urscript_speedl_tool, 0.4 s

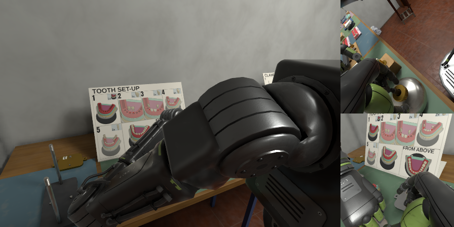R 160 370 567, -58 68 -44, -64 -5 77, 44, tips 15 6 125, 15 87 126, 6 44 75, -10 40 66, -22 39 59. L 123 434 496, 0 100 0, -98 0 -18, 27, tips 15 -18 124, 15 -76 125, 6 -43 74, -10 -40 66, -21 -39 59. Base. Camera 482, 2 41 91, 100 -4 0

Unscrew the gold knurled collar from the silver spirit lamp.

speedl(in_tool([-0.015, -0.015, 0.066, 0.50, 0.15, -0.33]), a=5) # right
rq_move(138) # right
set_thumb([0.000, 0.000, 0.000]) # right
set_index([0.000, 0.000, 0.000]) # right
set_middle([0.000, 0.000, 0.000]) # right
set_ring([0.000, 0.000, 0.000]) # right
set_little([0.000, 0.000, 0.000]) # right
speedl(in_tool([0.000, -0.001, 0.002, -0.01, 0.00, 1.88]), a=5) # left
rq_move(185) # left
set_thumb([0.000, 0.000, 0.000]) # left
set_index([0.000, 0.000, 0.000]) # left
set_middle([0.000, 0.000, 0.000]) # left
set_ring([0.000, 0.000, 0.000]) # left
set_little([0.000, 0.000, 0.000]) # left
set_base([0.000, 0.000, 0.000])
